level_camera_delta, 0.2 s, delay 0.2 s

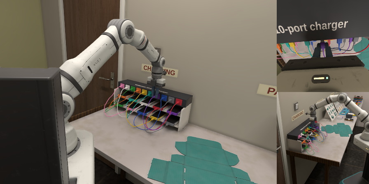R 132 350 1011, 0 100 0, 82 0 -58, 14. Base. Camera 537, 2 31 95, 100 -7 0

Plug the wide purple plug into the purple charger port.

R508501508500500500486
